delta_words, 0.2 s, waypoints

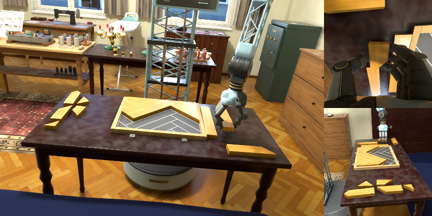R 363 547 1021, 0 100 0, -99 0 13, 46, tips 0 -34 175, 30 35 178, 0 36 178, -30 25 176. Camera 612, 4 43 90, 100 -8 0

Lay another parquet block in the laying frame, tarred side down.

R left 42 up 23 away 2 ccw 4 close 14t500513497i500491498m500489498r500500500
